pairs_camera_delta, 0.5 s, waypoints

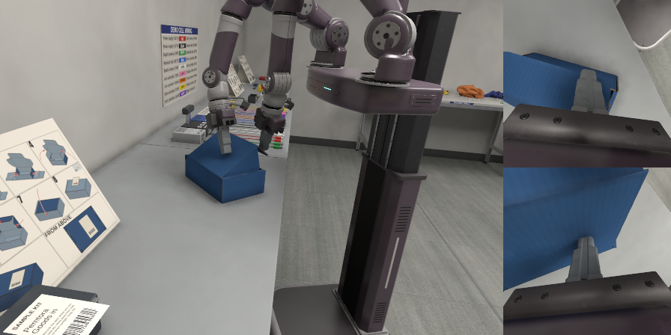R -80 -56 1076, 14 99 8, 57 -2 -82, 0. L 41 -70 1129, -16 80 58, 56 56 -61, 0. Base. Camera 478, 6 -93 -36

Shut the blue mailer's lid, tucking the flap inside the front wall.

R: position x=+0 y=+1 z=+0 rotation rx=+0.0 ry=+0.0 rz=+0.1 | L: position x=-31 y=+27 z=-12 rotation rx=+0.0 ry=-0.2 rz=+0.2 | base forward=+0 left=+0 turn_left=+0.0
